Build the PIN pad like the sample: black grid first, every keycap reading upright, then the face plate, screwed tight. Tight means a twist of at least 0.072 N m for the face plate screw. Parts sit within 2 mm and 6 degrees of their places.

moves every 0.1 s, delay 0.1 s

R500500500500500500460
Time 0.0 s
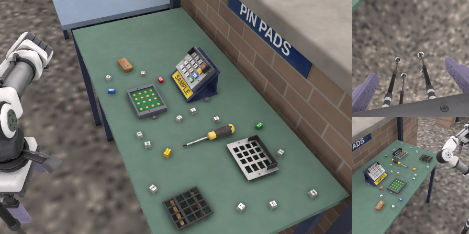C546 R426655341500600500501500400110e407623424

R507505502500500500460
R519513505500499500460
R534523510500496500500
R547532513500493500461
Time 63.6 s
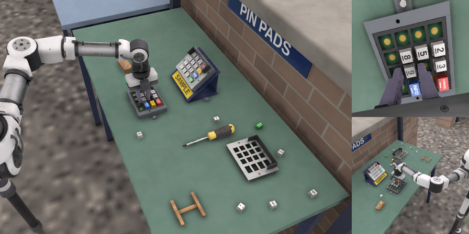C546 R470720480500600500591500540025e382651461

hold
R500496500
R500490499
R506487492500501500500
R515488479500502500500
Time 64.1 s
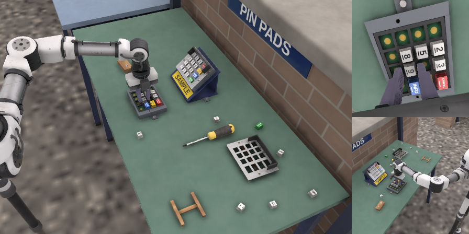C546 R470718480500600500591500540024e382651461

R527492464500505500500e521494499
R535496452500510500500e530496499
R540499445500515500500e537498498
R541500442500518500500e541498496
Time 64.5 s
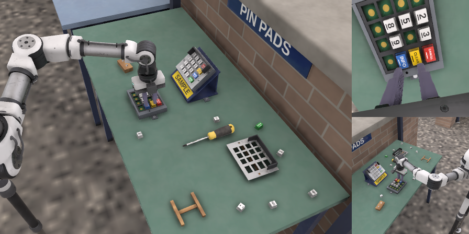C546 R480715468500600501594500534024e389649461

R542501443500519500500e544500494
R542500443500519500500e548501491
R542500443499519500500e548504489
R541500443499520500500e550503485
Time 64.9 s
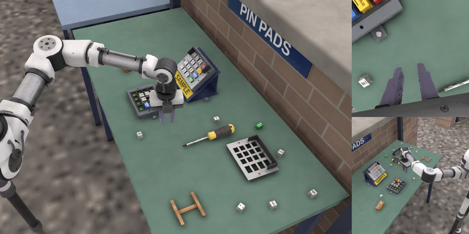C546 R496715445500600501600500509024e407649459

R541500443500520500500e550505482
R542500443500519499500e551505478
R542500443500519499500e551505474
R542500443500519499500e550504470
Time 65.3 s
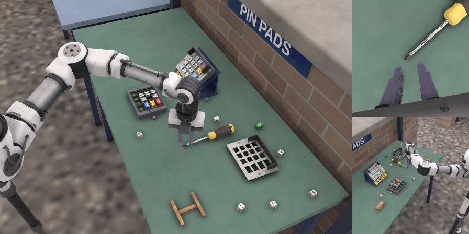C546 R513715422500600500598500482024e427650451

R542499443500520500500e551504464
R542499443500519500500e547504461
R542500443500519499500e546506457
R542500443500519499500e544506452
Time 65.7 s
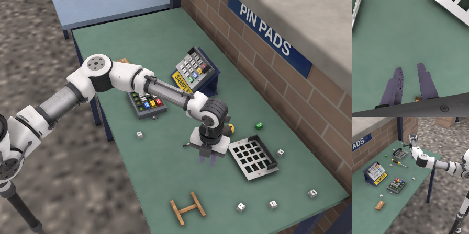C546 R529715400499600500590501456024e447652437

R541501444500517499500
R541502446500514499500
R534506455500509499500
R523511470
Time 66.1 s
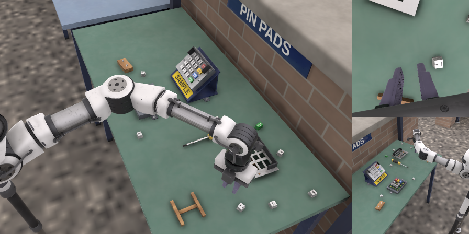C546 R545715377499600500577501437024e464655417

R512512486500501499500
R505507496
hold
hold
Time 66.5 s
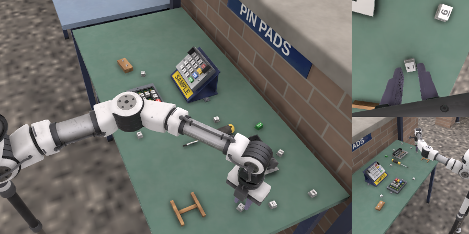C546 R552719369499600500575500434024e470659407

R500500500
R500501500
R499504500500501500500
R499508500e498499502
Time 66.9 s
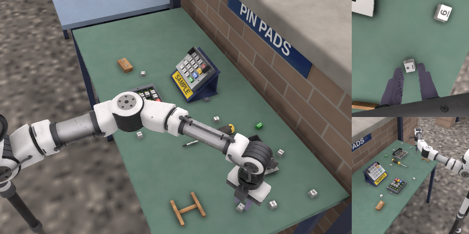C546 R552719369500600500575500434024e470659407

R499512500500501500500e500502501
R500512500
R500508500
hold
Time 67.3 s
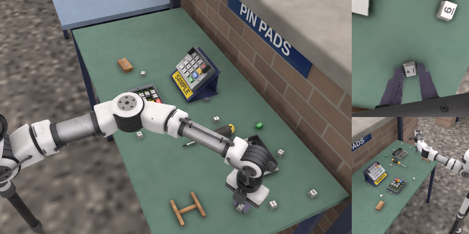C546 R551724369500600500574500433024e470660407

hold
hold
hold
R500500500500500500486
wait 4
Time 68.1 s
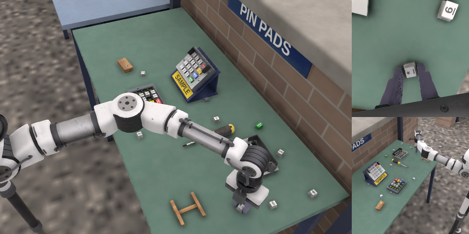C546 R551724369500600500574500433017e470660407

hold
R499496500
R499487501500501500495
R493478509500503500504
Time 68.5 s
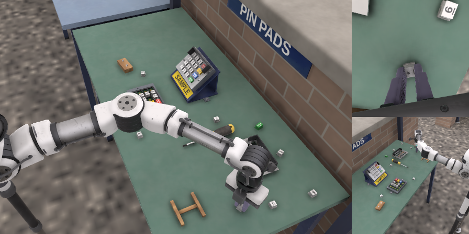C546 R551723369500600500574500433015e469660407

R483472522500506500500
R471475538500512500500e475482543
R463485549500519500500e465486553
R459495554501525501500e459492554
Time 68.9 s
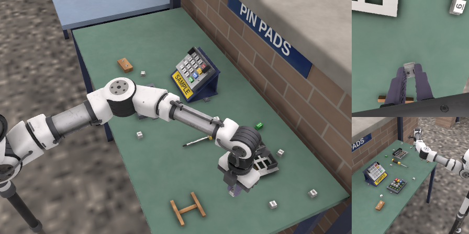C546 R544713379501600500565500424015e464655417

R457499555501528501500e457498551
R457500556501530501500e455501547
R457500556500530501500e452500543
R457500556500530501500e452502538
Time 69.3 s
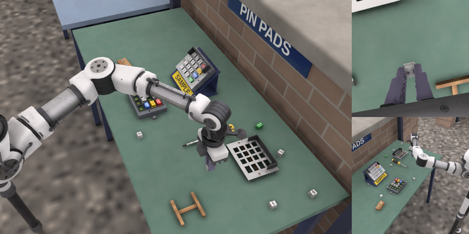C546 R527712401501600500532500405015e447653438

R458500556500530500500e450501534
R458500556501530500500e449502530
R458500556501530500500e448503526
R458500555501530501500e448505522
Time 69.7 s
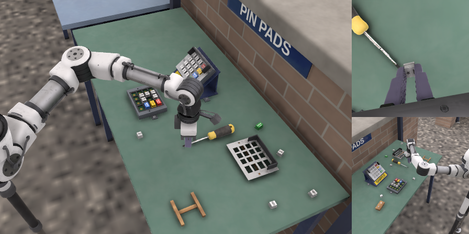C546 R510712423501600500491500400015e427653452

R458500555500530501500e449504518
R458500555501530500500e451503514
R458499556501530500500e451504511
R458499556501530500500e453505508
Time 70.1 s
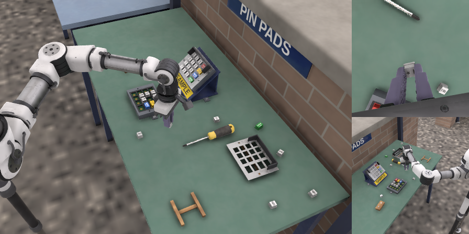C546 R493712445501600500452500412015e406655460

R458499556500530500500e456504505
R458500555501529500500e459505503
R458500555501529500500e462505501
R459500555501525500500e465503499
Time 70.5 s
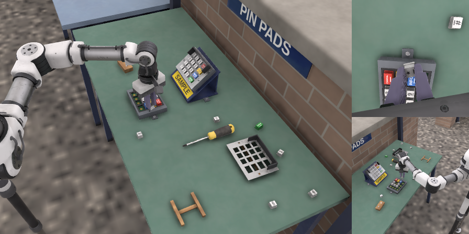C546 R477711468500600500421500438015e388657462

R460501554501519500500e469502498
R467503545501512500500
R477507531501507501500
R487509517
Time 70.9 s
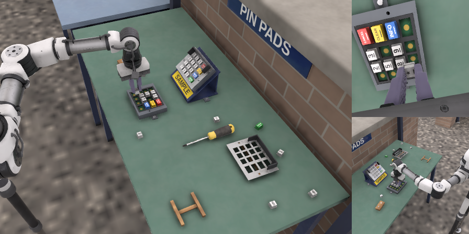C546 R462712487501600500409500459015e375659462

hold
hold
hold
hold
R500506500500499500500
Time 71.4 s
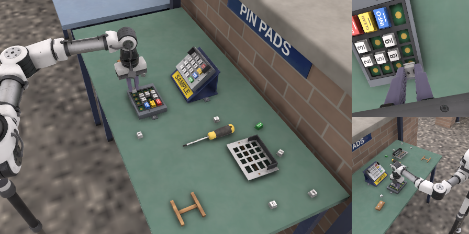C546 R460714490500600500408500460015e374660462

R499512500
R499515500
R500512500
hold
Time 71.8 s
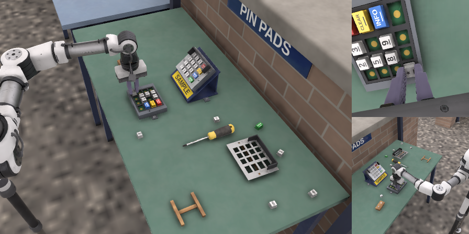C546 R460718490500600500409500459015e373662462

R500502499
hold
hold
hold
R500501500500500500511
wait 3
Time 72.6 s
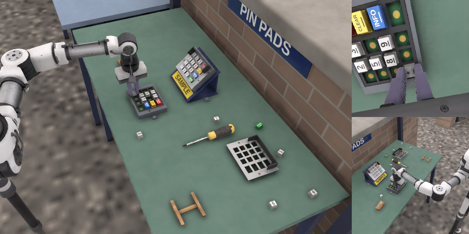C546 R460719490500600500409500459015e373663462

hold
hold
R500496500
R500489499
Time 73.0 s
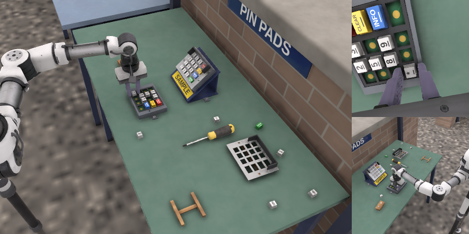C546 R460720490500600500409500459026e373663462

R502486490500505500500e498491499
R505489475500515500500e498491499
R508494462500528500500e498494499
R509498455500539500500
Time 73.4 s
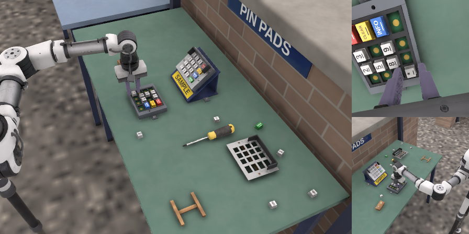C546 R460715486500600500406500467026e373661462

R509499453500546500500
R509500452500548501500e504502501
R509500453500549501500e507499501
R509501453499548500500e510500501
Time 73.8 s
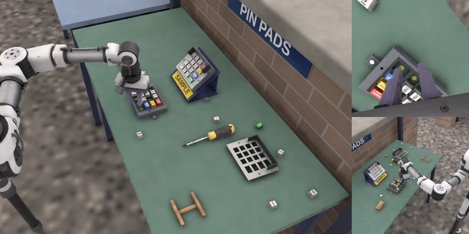C546 R464715467500600501403500525026e374661462

R509502453499548500500e511505502
R509503452500547500500e516505502
R508506458500539500500e515506502
R506512468499524500500e513507501
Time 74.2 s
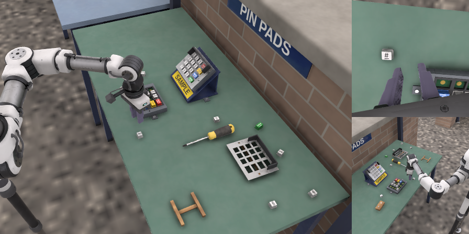C546 R468715449500600501439499580026e378662463

R503511481499510500500
hold
R501501498
R501500500500500500500
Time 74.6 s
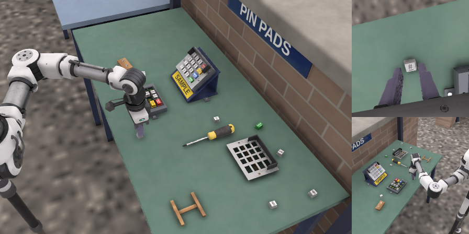C546 R469719439500600500459500591026e382664463

hold
R500501501
R500504501500499500500
R500508501500498500500
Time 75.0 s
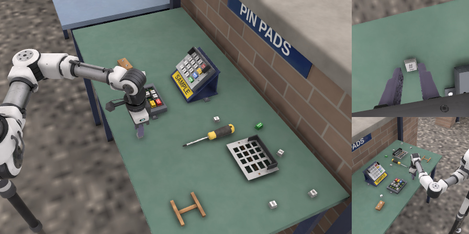C546 R469719439500600500459500591026e382664463

R500511500
R500512500
R500508500
hold
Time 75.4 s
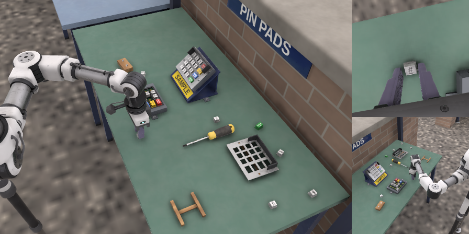C546 R469723440500600500457500590026e382666463

R500500500
hold
hold
R500500500500500500486
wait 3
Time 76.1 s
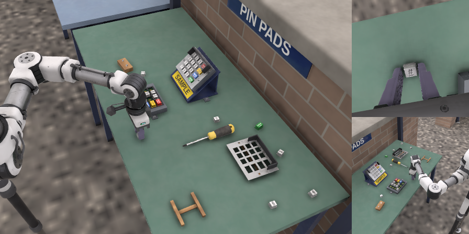C546 R469723440500600500457500590022e382667463

hold
hold
R500496501500498500494
R500489501500496500500
R499482504500486500500
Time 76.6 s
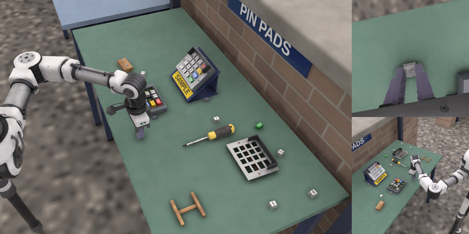C546 R469722440500600500456500590017e382666463

R499479509500471500500e497486499
R498481514499458500500e494486499
R498486516499453500500e494489499
R498490517500453500500e494490499
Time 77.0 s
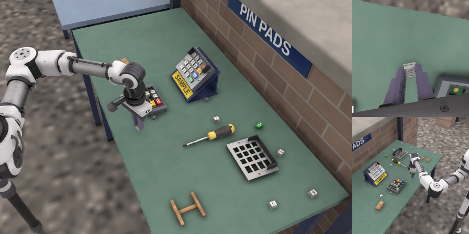C546 R469715444500600500423500564017e381662463

R498494518500453500500e494493499
R498495519500453500500e494494499
R498496520500452500500e495494499
R498497520500452501500e496493499
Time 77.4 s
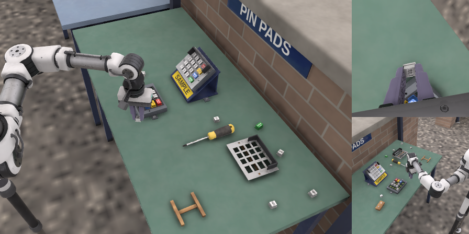C546 R468712451500600500400500504017e378659462

R498498520500452500500e496495499
R497500520500453500500e496496499
R497500520500453500500e496495499
R497500520499453500500e498495499
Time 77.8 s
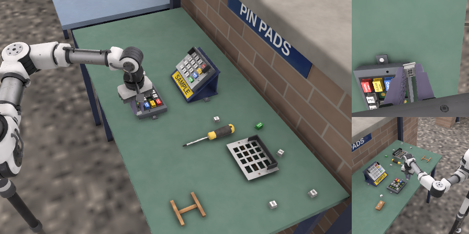C546 R467712459500600500419500442017e377657462

R498499520499452500500e498494499
R498500520500452500500e498495499
R498500519500452500500e499494499
R498501520500453500500e499495499
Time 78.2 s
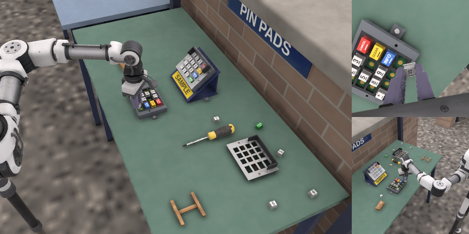C546 R466712467500600500472500404017e376655461

R498500521500453500500e499495499
R497503521500459500500e500500500
R497507521500470500500e499501500
R498508516500483500500
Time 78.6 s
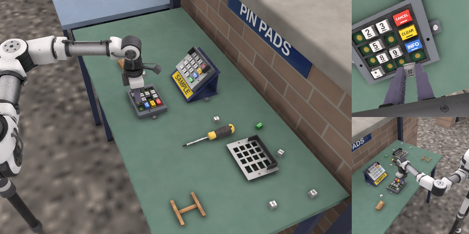C546 R465712475500600500531500405017e375653461

R499505508
hold
hold
R500500500500500500500
R500501500
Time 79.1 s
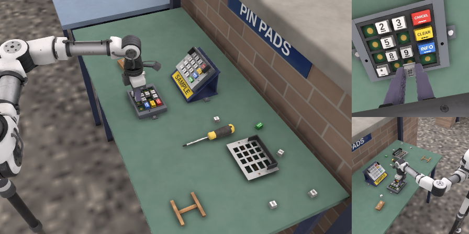C546 R465714478500600500540500408017e375654461

R500506500
R500511500
R500513500
R501511500
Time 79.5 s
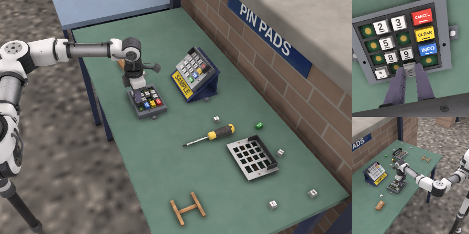C546 R465717478500600500540500408017e375655462

R501506500
hold
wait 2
R500500500500500500510
R500500500500500500507
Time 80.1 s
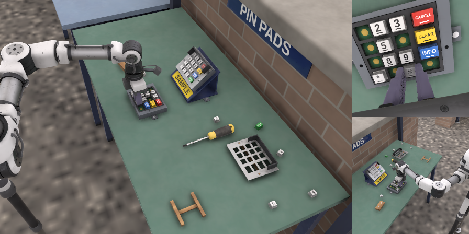C546 R465719478500600500540500408017e376657462

hold
hold
R500495500
R500486500
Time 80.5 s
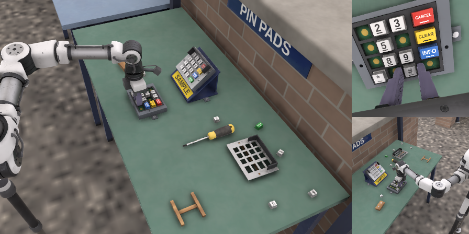C546 R465719478500600500540500408024e376657462

R500479500
R500478500e500487498
R500484500
R500491500
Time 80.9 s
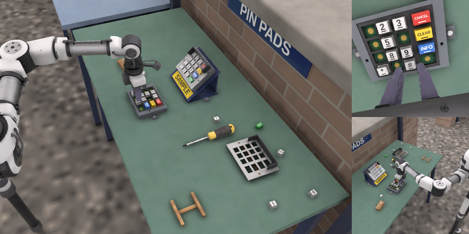C546 R465713478500600500540500408024e376654461

hold
hold
hold
B502498503
B509493511
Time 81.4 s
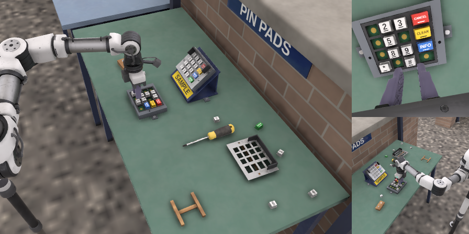C546 R465710478500600500540500408024e376652461

B519486523
B531478536
B541471547
B549466556
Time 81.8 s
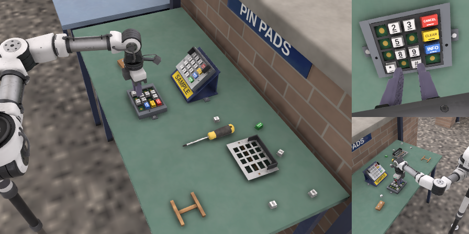C546 R465710482500600500545500411024e377652460

B554463562
B557462565
B557462565
B555463563
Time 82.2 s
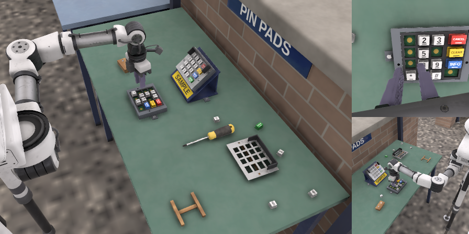C546 R467710495500600500559500419024e384652459

B550466558
B543470550
B534476540
B523483528
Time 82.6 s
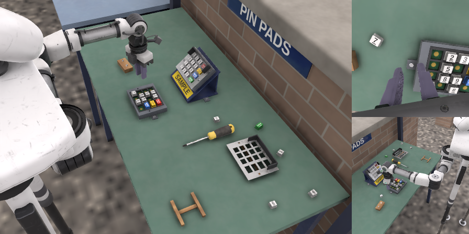C546 R466711508500600500571500430024e390652459

B512491515
hold
hold
hold
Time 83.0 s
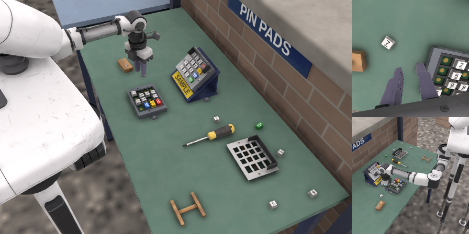C546 R465711512500600500575500434024e392652459

hold
hold
R511500492
R523500483
